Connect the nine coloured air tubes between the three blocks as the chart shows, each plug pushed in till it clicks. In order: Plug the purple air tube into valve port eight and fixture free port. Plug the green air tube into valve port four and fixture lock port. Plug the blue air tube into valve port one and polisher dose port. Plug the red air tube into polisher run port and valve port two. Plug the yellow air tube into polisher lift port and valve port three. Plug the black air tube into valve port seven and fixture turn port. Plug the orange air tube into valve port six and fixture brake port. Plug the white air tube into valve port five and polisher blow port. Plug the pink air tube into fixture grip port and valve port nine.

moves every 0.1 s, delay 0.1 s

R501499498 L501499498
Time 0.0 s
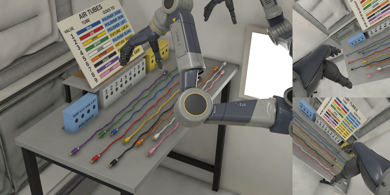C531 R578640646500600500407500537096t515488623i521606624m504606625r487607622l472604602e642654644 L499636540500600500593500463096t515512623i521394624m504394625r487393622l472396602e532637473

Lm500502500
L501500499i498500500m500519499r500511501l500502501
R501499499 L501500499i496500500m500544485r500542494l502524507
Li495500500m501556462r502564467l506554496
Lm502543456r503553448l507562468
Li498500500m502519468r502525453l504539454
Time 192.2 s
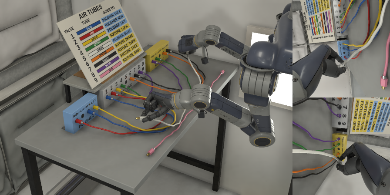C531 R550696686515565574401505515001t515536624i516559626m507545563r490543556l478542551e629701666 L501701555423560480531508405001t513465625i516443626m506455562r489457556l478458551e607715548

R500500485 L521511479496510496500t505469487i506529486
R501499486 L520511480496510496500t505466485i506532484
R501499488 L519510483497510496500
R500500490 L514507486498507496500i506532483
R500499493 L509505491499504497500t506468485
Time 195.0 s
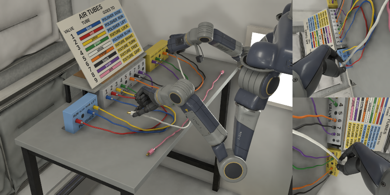C531 R533689675499565576400505495001t515536624i516559626m507545563r490543556l478542551e617695667 L489692557424565499500499400001t514465625i516442626m506455562r489457556l478458551e571716508

R469492487499484501500t503521492i504477490e490488505 L458486520501510501500t505467485i507533483
R469493485499483502500t503524490i504475489e490490503 L461489518501510501500
R470495484500482502500t503527488i502472486 L463492517501511501500
R471498482500481502500t505529487i501470484 L467496514500511501500
R473500481499481501500 L471500512500511500500
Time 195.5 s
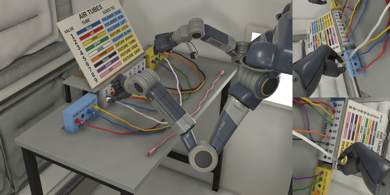C531 R514686668475566571407503464000t513537624i518559626m507545563r490543556l478542551e611689670 L467686569425565514481500402001t513464625i516442626m506455562r489457556l478458551e546701502

R475503481499482501500t508529487 L475503510501511500500
R476506480500482502500 L478507509501511501500t505475490i505525489
R478511479500482502500 L481512508500511501500t503483495i503517494
R479516479500482501500 L482516507500511501500
R480523481499483501500 L484522506500510500500t503483494
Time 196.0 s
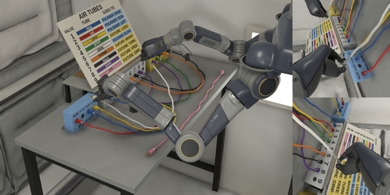C531 R498690657451565558424502435001t517536624i516558625m507545563r490543556l478542551e608687669 L454691576430565529461500408002t514465625i516442626m506455562r489457556l478458551e536693505

R483529484499485501500 L486528505500508500500i503518493
R486533487500488501500t502530486i506471485 L489531505500507500500
R489535489500490501500 L491533504500506501500
R492532492499492501500t501526489i505475488 L494531503500504501500
R495528495500495501500t500518494i503482493m500500499e500503497 L496527503500503500500
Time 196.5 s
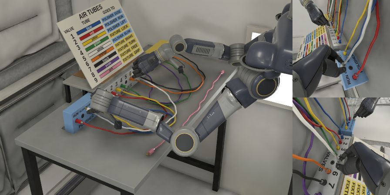C531 R489707649438565545442501419001t517536624i516558625m507545563r490543556l478542551e607690666 L447707579435565539448500414002t514465625i516442626m506455562r489457556l478458551e533692511

R497520498t500513496i502486495 L498519502
R499512500500499500500 L500511501
R501506500t500514495 L501505500
Rm500500501
hold
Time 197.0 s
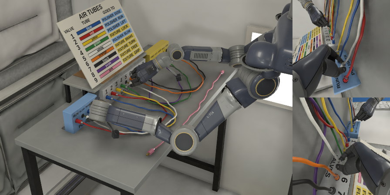C531 R487716649437565543445501417002t516535625i516558625m507545562r490543556l478542551e607692665 L446715580436565541447500415002t514465625i516442626m506455562r489457556l478458551e533693513

hold
hold
hold
R502498500 L502498501
R502498501 L502498502
hold
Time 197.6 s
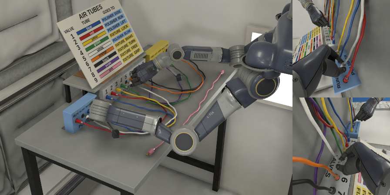C531 R487715649437565543445501417002t516535625i516558625m507545563r490543556l478542551e607692665 L446715580436565540447500415002t514465625i516442626m506455562r489457556l478458551e533693513

hold
hold
hold
L501498500498498497500e495493498
L500497501496496493500
L499497502496495492500
